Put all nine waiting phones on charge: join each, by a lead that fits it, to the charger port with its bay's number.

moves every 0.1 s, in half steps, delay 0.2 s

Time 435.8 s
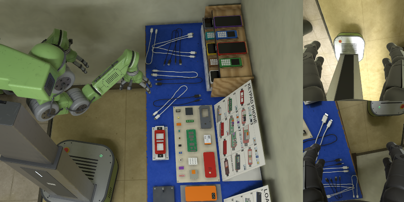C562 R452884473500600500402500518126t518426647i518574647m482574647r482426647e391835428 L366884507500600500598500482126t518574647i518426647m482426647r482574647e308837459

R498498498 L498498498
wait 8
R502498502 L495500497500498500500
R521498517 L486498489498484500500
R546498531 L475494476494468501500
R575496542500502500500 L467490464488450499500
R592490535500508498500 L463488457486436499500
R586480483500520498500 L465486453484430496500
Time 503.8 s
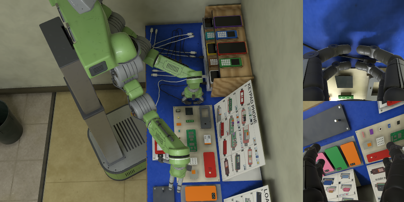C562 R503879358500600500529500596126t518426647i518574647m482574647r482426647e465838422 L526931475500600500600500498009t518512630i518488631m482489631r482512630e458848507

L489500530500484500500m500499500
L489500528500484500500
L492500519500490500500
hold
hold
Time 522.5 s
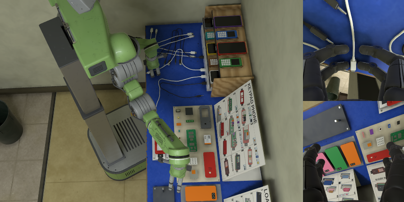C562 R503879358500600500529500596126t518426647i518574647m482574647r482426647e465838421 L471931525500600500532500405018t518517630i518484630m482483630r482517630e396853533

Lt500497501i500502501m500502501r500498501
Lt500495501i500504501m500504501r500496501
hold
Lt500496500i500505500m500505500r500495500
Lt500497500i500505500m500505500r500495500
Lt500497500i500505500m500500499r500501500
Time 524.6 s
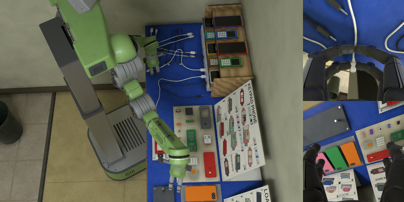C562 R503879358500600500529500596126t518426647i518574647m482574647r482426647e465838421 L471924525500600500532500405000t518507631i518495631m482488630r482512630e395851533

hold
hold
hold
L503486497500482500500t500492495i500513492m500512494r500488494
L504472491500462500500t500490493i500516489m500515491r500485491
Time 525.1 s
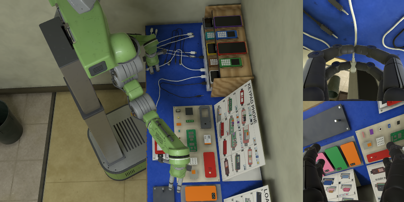C562 R503879358500600500529500596126t518426647i518574647m482574647r482426647e465838421 L471922525500600500532500405000t518507631i518495631m482488630r482512630e395851533

L507460485500446500500t500489493
L508454483500434500500r500484491
L508452481500430500500i500516489m500516491
L509452479500430500500t500489492
L509456477498430500500
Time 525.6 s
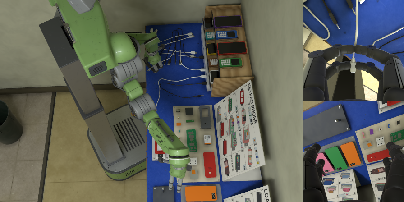C562 R503879358500600500529500596126t518426647i518574647m482574647r482426647e465838421 L474912521500600500575500434000t518507631i518495631m482488630r482511630e397850534

L508460475498428500500
L508466473500430500500
L509470471500430502500
L511470468500428502500
L511472468500428500500
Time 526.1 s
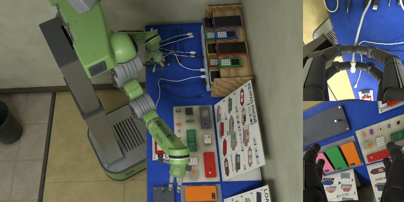C562 R503879358500600500529500596126t518426647i518574647m482574647r482426647e465838421 L476901514501600500600499495000t518507631i518495631m482488630r482511630e402850533

L512474466498430500500
L512474466498430502500
L512472464500430502500
L515474462500430500500
L526480465498430500500
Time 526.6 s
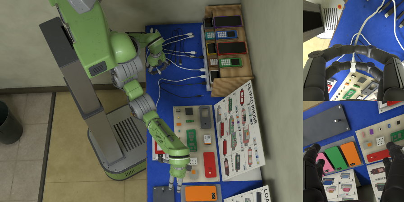C562 R503879358500600500529500596126t518426647i518574647m482574647r482426647e465838422 L480894504500600500581500558000t518507631i518495631m482488630r482511630e410851530

L542490468498430500500
L565504474500430500500
L585516478500432500500
L600526486498440498500
L605532491498450498500
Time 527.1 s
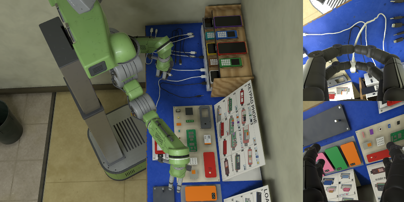C562 R503879358500600500529500596126t518426647i518574647m482574647r482426647e465838422 L494893496499600501528500596000t518507631i518495631m482488630r482511630e427853524

L607532500499464496500
L605532505499480494500
L601532508497492493500
L592528509498500491500
L572518508
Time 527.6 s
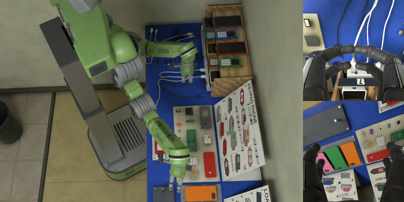C562 R503879358500600500529500596126t518426647i518574647m482574647r482426647e465838422 L523903495500600501499499600000t518507631i518495631m482488630r482511630e450851518

L548508505
L524500501
L506498501
hold
hold
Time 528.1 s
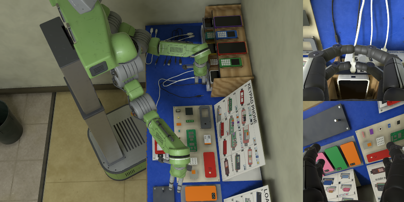C562 R503879358500600500529500596126t518426647i518574647m482574647r482426647e465838422 L536905495503600500500500600000t518507631i518495631m482488630r482511630e459846517

hold
hold
L505498503499500496500
L514496503
L514496503500498498500
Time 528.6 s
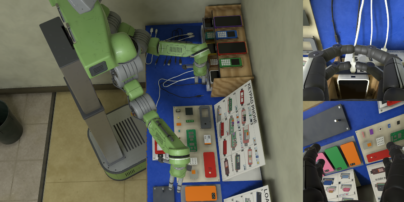C562 R503879358500600500529500596126t518426647i518574647m482574647r482426647e465838422 L536905496505600500500500600000t518507631i518495631m482488630r482511630e459847517

L510498500
L506502499
L506502501
L502502502
Li500517488
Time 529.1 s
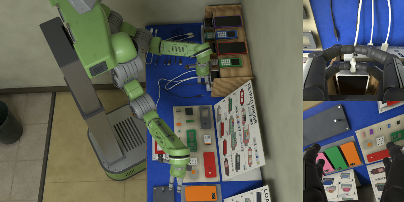C562 R503879358500600500529500596126t518426647i518574647m482574647r482426647e465838422 L540905496505600500500500600000t518507631i518495631m482488630r482511630e462845517

hold
hold
L504496501
L508494502
L512492501
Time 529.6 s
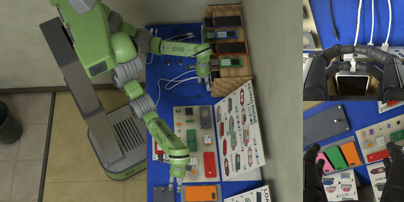C562 R503879358500600500529500596126t518426647i518574647m482574647r482426647e465838422 L540906496505600500500500600000t518507631i518495631m482488630r482511630e462845517

L514492501
L514492503
L512494503
hold
hold
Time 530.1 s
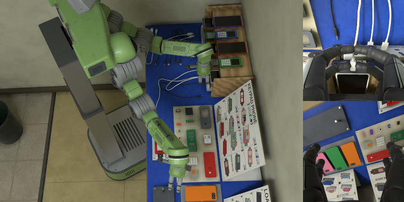C562 R502879358500600500529500596126t518426647i518574647m482574647r482426647e465838422 L541905496505600500499500600000t518507631i518495631m482488630r482511630e464843516

L514492501
L518492502
L516492502
hold
L512492503
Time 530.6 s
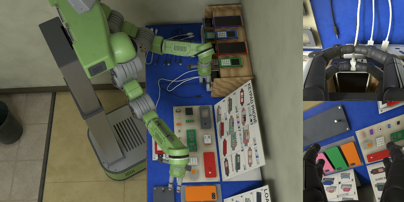C562 R502879358500600500529500596126t518426647i518574647m482574647r482426647e465838422 L542905496505600500499500600000t518507631i518495631m482488630r482511630e465842516

hold
L510494502
L503496503
L496498501i500516489
L494498501t500494494i500510492m500511493r500489493
Lt500503498i500497498m500502498r500499498
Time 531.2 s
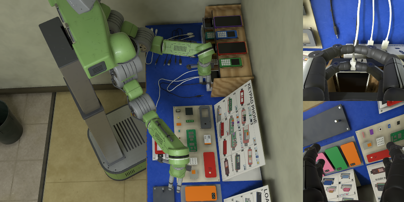C562 R503879358500600500529500596126t518426647i518574647m482574647r482426647e465838422 L542905496505600500499500600000t518507631i518495631m482488630r482511630e464843516

Lt500509500i500488500m500495500r500506500
Lt500510500i500487501m500493500r500507500
Lr500506501
Lt500503500r500503500
Li500499500m500499500r500500501
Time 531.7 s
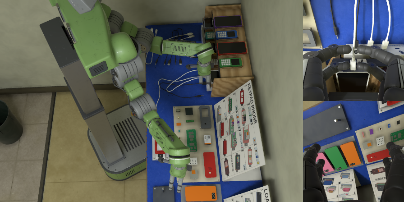C562 R503879358500600500529500596126t518426647i518574647m482574647r482426647e465838422 L541905496505600500500500600017t518517630i518484630m482483630r482517630e463843516

L496496501
L492478500t500499500m500501500
L483462504t500502500i500498500m500498500r500502499
L470476522500490500500t500502500r500502499
L459502544500478500500r500502500
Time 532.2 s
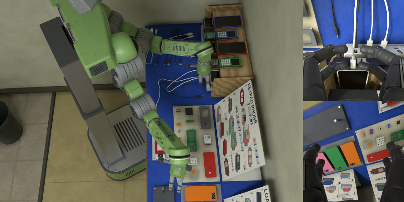C562 R503879358500600500529500596126t518426647i518574647m482574647r482426647e465838422 L540901496506600500500500600021t518518630i518482631m482482630r482518631e462844517

L444516565500468502500
L435520578500460502500
L430524585500458502500
L430524585499458504500
L430524585501456504500
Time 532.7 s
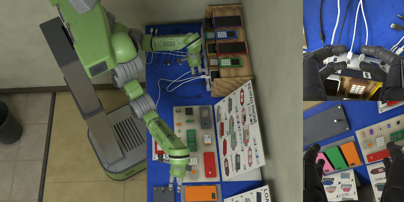C562 R503879358500600500529500596126t518426647i518574647m482574647r482426647e465838422 L525904513505600501470501595024t518520630i518480631m482480630r482520631e447855525

L430524585502456502500
L432524585500456502500
L431524587499458504500
L431524587499458504500e443512518
L433524587500456502500e445510514
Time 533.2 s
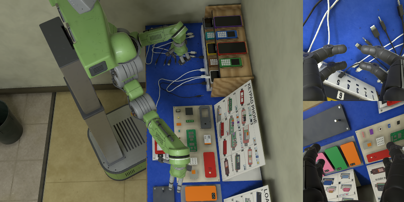C562 R503879358500600500529500596126t518426647i518574647m482574647r482426647e465838421 L507910536503600501435501576024t518520630i518480631m482480630r482520631e429862533

L433524587502456502500e451510509
L433524587502458502500e456510506
L434522585500458502500
L434522585500458502500
L435524588500458502500
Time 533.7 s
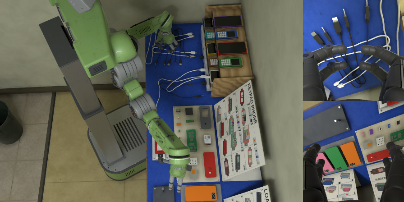C562 R503879358500600500529500596126t518426647i518574647m482574647r482426647e465838421 L489916559501600500410501544024t518520630i518480631m482480630r482520631e416865535

L439524587500458502500
L450528569502466500500
L464532549502478500500
L480522526502488500500
L494506509502496500500
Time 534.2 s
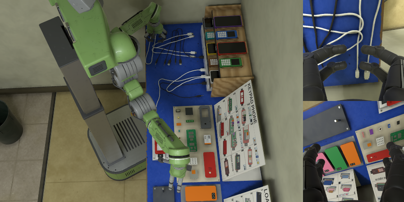C562 R503879358500600500529500596126t518426647i518574647m482574647r482426647e465838421 L475924579501600499401501512024t518520630i518480631m482480630r482520631e411866536

hold
hold
L490504516500500498500t500496500i500503500m500502500r500497500
L480510532499500494500t500494500i500505500m500505500r500495500
L477512540498500491500i500505500r500495500
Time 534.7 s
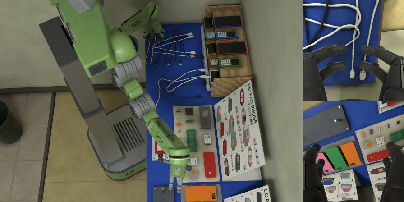C562 R503879358500600500529500596126t518426647i518574647m482574647r482426647e465838421 L474925581501600500401501511023t518519630i518481631m482480630r482519631e411867536

L477512538500498492500t500501500i500501500m500501500r500499500
L480514532499498494500t500500499i500503498m500503499r500496498
L485518523501500496500t500500501i500501500m500502500r500499500
L491520514500500498500t500499500i500503499m500503499r500497499
L496518507t500496498i500507497m500506497r500494497
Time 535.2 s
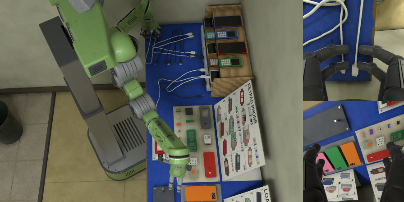C562 R503879358500600500529500596126t518426647i518574647m482574647r482426647e465838421 L469929590507600499401507510014t518515630i518486630m482485630r482514630e410867536

L499510504t500499500i500499501m500500501r500501501
hold
Lt500502502i500496502m500496503
L498504500t500499502i500502501m500501502r500499502
Lt500496501i500505500m500504500r500496501
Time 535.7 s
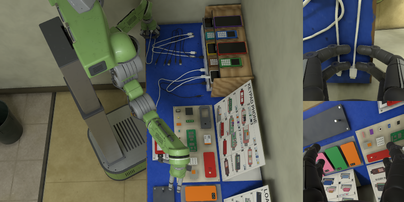C562 R503879358500600500529500596126t518426647i518574647m482574647r482426647e465838421 L469931591508600499401508510011t518513630i518486630m482487630r482512629e410867537

Lm500505500
Lt500496501i500505500m500506500r500496501
Lt500497501i500505500m500505500r500496501
Lt500497501i500505500m500500499r500501501
Lt500496500i500505500
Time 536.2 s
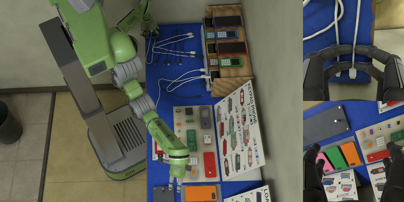C562 R503879358500600500529500596126t518426647i518574647m482574647r482426647e465838422 L469931591508600499401508510000t518508630i518492631m482491631r482508630e410867537

Lt500496500i500506499m500500499
Lt500500499i500502498m500502499r500499499
Lt500497498i500506496m500506498r500494498
L498504500t500497497i500507495m500506497r500494497
L498492500i500507496
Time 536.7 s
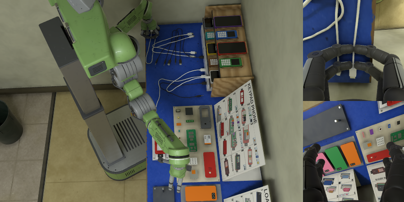C562 R503879358500600500529500596126t518426647i518574647m482574647r482426647e465838421 L469931591508600499401508510000t518507630i518493631m482491630r482508630e410867537

L498476500
L500458502t500496498r500495497
L498454500i500507496
L498470500
Li500508496m500506497r500494497
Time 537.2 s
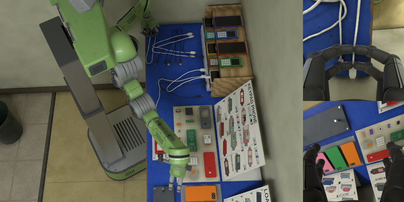C562 R503879358500600500529500596126t518426647i518574647m482574647r482426647e465838421 L469924591508600499401508510000t518507631i518494631m482492630r482508630e410867536

L498498502500500500500i500507497m500505498r500495498
L498500502i500506497r500496498
L501496496500502500500i500507495m500506497r500494497
L512478472500508502500t500495497i500509495m500507496r500493496
L523458444501516504500
L528438420503524507500t500494496i500510494m500508495r500492495
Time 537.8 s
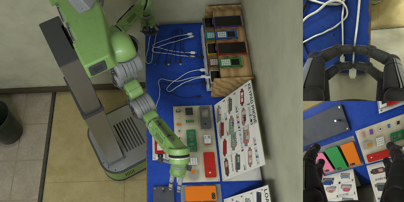C562 R503879358500600500529500596126t518426647i518574647m482574647r482426647e465838421 L470920588507600499401507512000t518507631i518494631m482492630r482507630e410866536

L529428410500530508500t500493495i500511492m500510494r500490494
L518426412500538508500t500492494i500513491m500511493r500489493
L502430416501546506500t500491494i500514490m500513492r500487492
L490436416500554502500t500490493i500516489m500514491r500486491
L484442416498560502500t500489493i500517488m500516490r500484490
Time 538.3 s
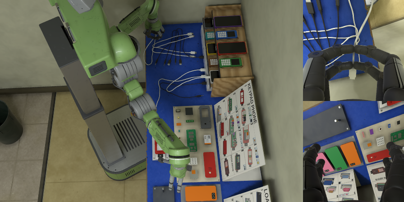C562 R503879358500600500529500596126t518426647i518574647m482574647r482426647e465838422 L475902566501600501409500542000t518507631i518494631m482492630r482507630e408861533

L479450419498564502500
L474458422498566502500t500489492
L469468427498566502500
L468478431498568502500t500488492
L473490430498568502500
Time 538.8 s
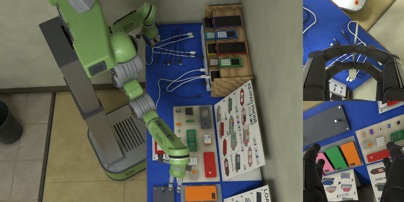C562 R503879358500600500529500596126t518426647i518574647m482574647r482426647e465838422 L470889544500600501448499586000t518507631i518494631m482492630r482507630e398853531

L479498428498568502500
L485502423498568500500
L488504419498568500500
L490508409498566502500
L493512402498562502500
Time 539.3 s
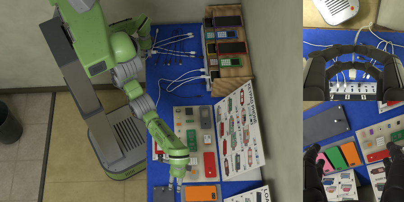C562 R503879358500600500529500596126t518426647i518574647m482574647r482426647e465838421 L465888523501600501510499600000t518507631i518494631m482492630r482507630e392850534

L496514401498556500500
L496516401498550500500i500518488
L497516413498542502500
L499512432498532502500
L500506463496518499500
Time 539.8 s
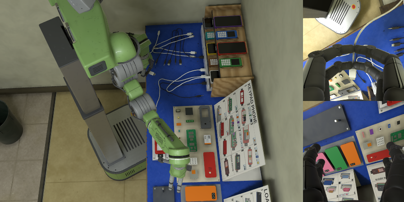C562 R503879358500600500529500596126t518426647i518574647m482574647r482426647e465838422 L463892497500600501557499582000t518507631i518494631m482492630r482507630e401852535

hold
Lt500490493i500515489m500514491r500486491
L498500502t500493495i500511493m500510495r500491495
Lt500494496i500509494m500508496r500492496e495464503
Le495464503
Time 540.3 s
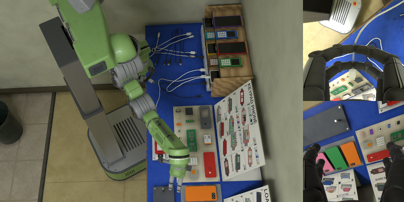C562 R503879358500600500529500596126t518426647i518574647m482574647r482426647e465838422 L463893492500600500563500578000t518507631i518495632m482492631r482507630e403853534

Le495464503
Le495464503
hold
Le495464503
Le495464503
